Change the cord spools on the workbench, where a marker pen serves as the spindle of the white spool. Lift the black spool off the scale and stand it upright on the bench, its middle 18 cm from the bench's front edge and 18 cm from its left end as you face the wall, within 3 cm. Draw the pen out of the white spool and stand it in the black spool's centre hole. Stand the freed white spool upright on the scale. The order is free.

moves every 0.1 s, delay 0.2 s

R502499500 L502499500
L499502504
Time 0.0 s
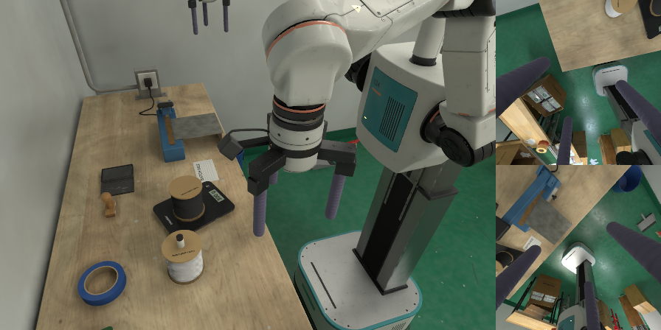C539 R459592571500600500471500596116e541530516 L512593339500600500471500596116e588523402

L494506511
L487512521
R501499500 L479517531
L475521538
L474522541
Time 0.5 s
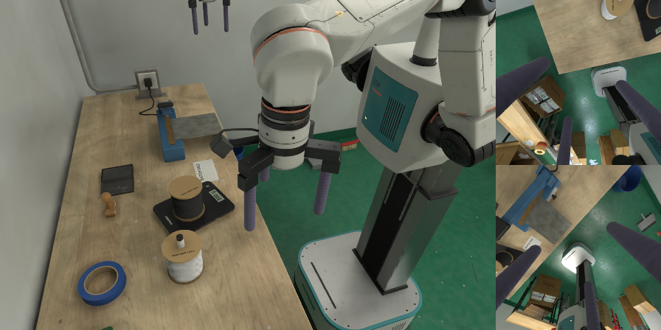C539 R459592571500600500471500596116e541530516 L504599350500600500471500596116e585524406

L474522540e481512519
L474523540e483511511
L474523540e488508498
L475522539e488508493
L474521539e485511494
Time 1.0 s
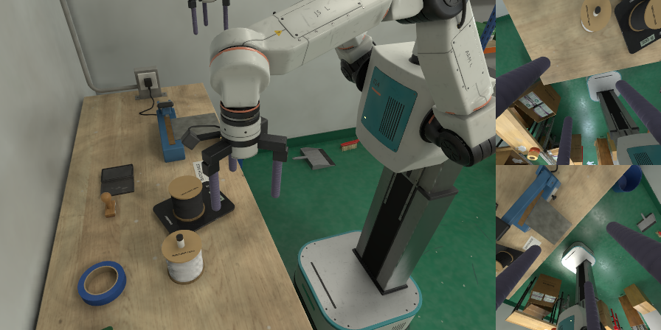C539 R459592571500600500471500596116e541530516 L490611371501600499471501596116e578529413

L473522540e482513494
L474522540e480516495
L474523540e478518496
L474523540e476521500
L474522539e475524500
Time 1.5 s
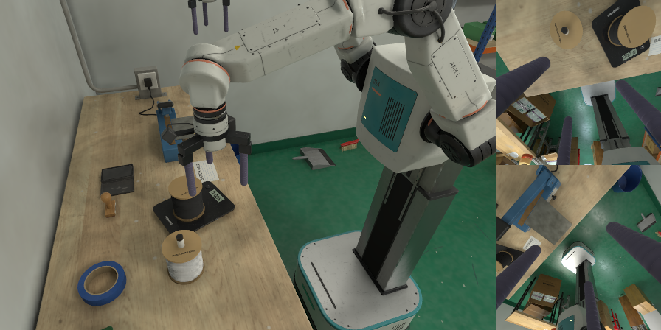C539 R459592571500600500471500596116e541530516 L473625396501600500471501596116e569535411

L475523539e474527498
L474524539e473531499
L474525538e472535500
L475526538e472539501
L478527534e474540502
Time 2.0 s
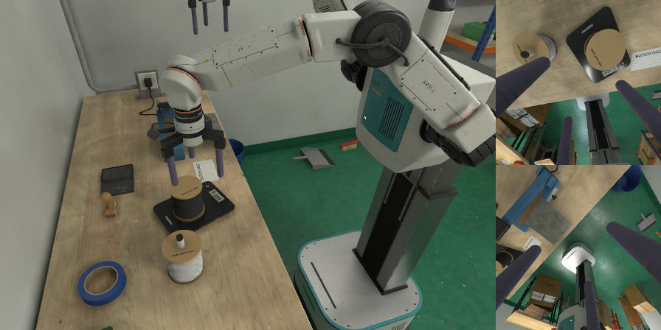C539 R459592571500600500471500596116e542530516 L460637415501600500471501596116e556550412

L482528529e477540503
L488525519e483533503
L496520507
L501511500
L503503499
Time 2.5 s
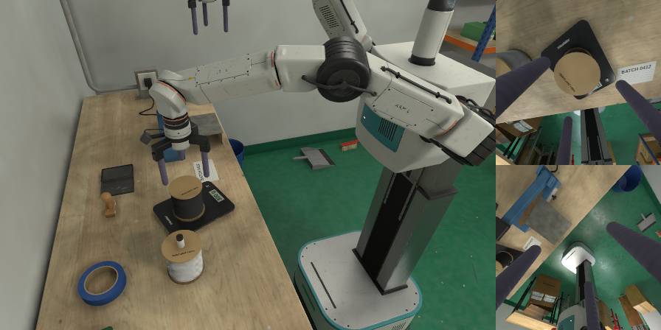C539 R459592571500600500471500596116e542530516 L450652429501600500471501596116e546566413

hold
hold
hold
hold
hold
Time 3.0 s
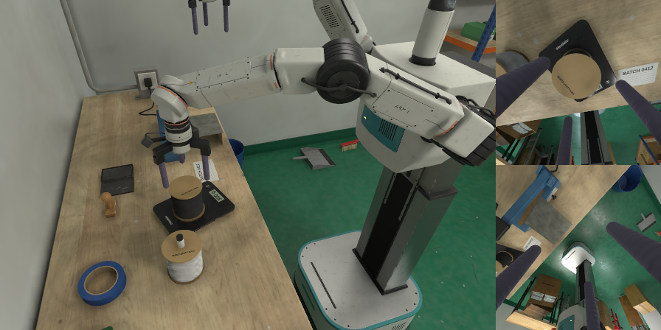C539 R459592571500600500471500596116e542530516 L451653429500600500471500596116e546566413

L504498498
hold
hold
hold
hold
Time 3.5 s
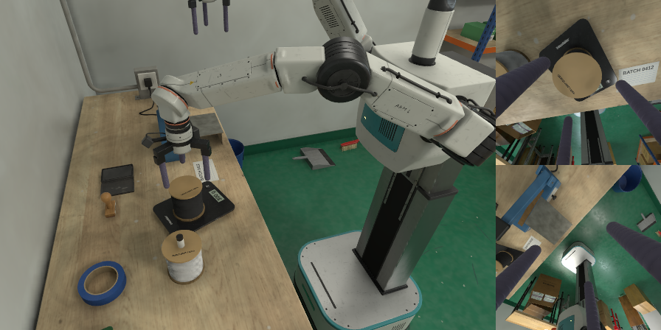C539 R459592571500600500471500596116e542530516 L451653428500600500471500596116e546565413

L501505499
L500513498
L499523497
L498529497
L499530498
L501527499e493520493
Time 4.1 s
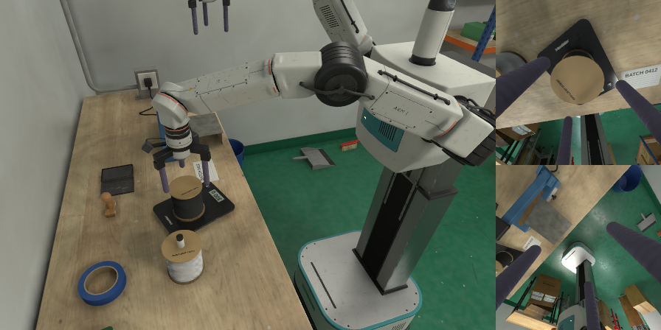C539 R459592571500600500471500596116e542530516 L450660428500600500471500596116e544571413

L502520500e494517492
L503512499
L502505499
hold
L502499499
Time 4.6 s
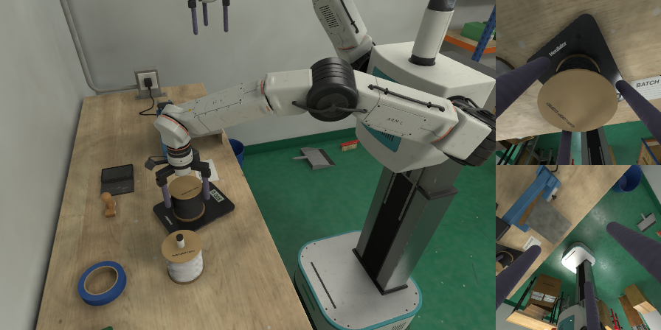C539 R459592571500600500471500596116e542530516 L450672428500600500471500596116e542576411

L502499499500500500477
hold
hold
hold
hold
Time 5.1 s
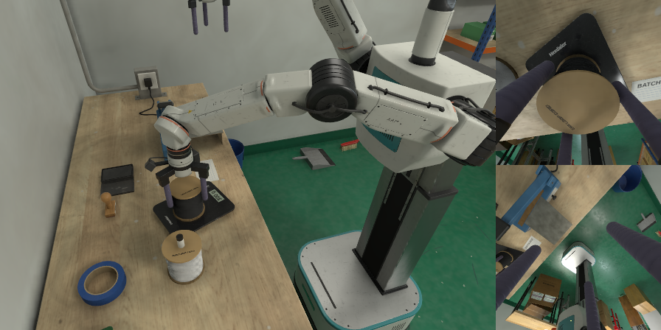C539 R459592571500600500471500596116e542530516 L450672428500600500471500596098e542576411

hold
L503491499
L506484497
L516481490
L528483484
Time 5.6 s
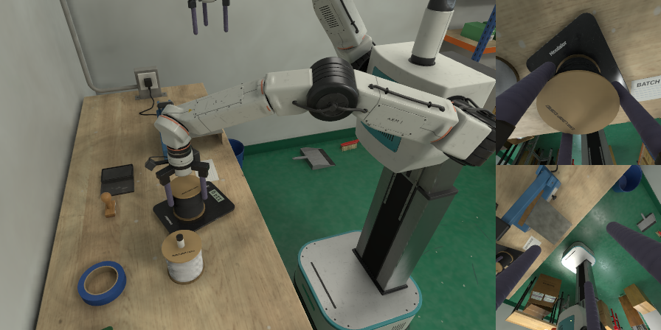C539 R459592571500600500471500596116e542530516 L450669427500600500471500596098e543573411

L535486478
L539490473
L540494469
L539496465
L537497462
